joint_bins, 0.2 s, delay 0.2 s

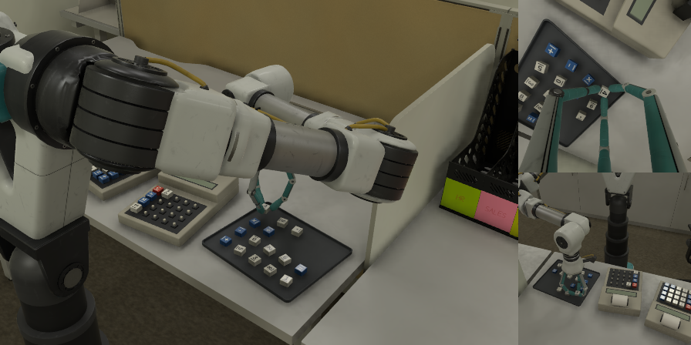R joints 65 30 -87 106 65 -86 72, 520 -40 35, 0 1 -100, 100 9 0, 19, tips 0 -16 199, 15 8 199, -14 7 200. Torso joints 378. Camera -344 -670 821, 67 50 -55, 61 -79 1

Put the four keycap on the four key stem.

125 121 132 139 128 128 142 6 128 128 128 128 128 128 128 128 128 128
